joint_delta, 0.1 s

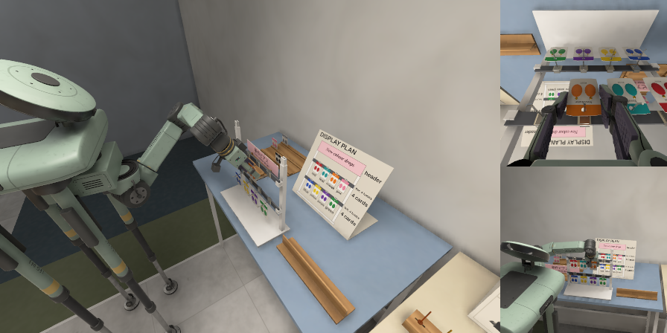R joints -37 120 63 110 86 102 92, 679 -163 251, 54 11 -84, -18 98 1, 51. Torso joints 604. Base. Camera 499 -782 747, 22 77 -60, 95 -32 -7

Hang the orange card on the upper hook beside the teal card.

R500499502499502499502494 B500500500
